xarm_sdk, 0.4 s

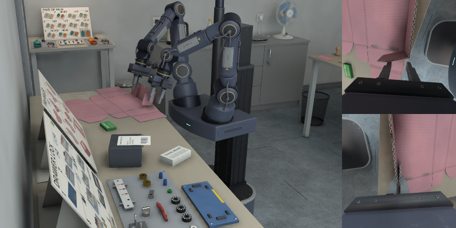R 365 -178 40, 34 7 -94, 94 0 34, 7. L 375 59 45, 33 -7 -94, -95 0 -33, 41. Base. Camera 1228 1650 659, -48 -80 -35, -86 51 1
right.set_servo_cartesian([364.8, -178.5, 39.9, 160.2, -3.6, 91.5])
right.set_gripper_position(53)
left.set_servo_cartesian([374.8, 58.7, 44.6, -160.9, -3.8, -91.3])
left.set_gripper_position(314)
base.move(0.0, 0.0, 0.0)

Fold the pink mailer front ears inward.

right.set_servo_cartesian([365.0, -178.6, 39.8, 160.2, -3.5, 91.5])
right.set_gripper_position(3)
left.set_servo_cartesian([375.8, 22.5, 42.9, -160.7, -3.9, -91.4])
base.move(0.0, -0.1, 0.0)
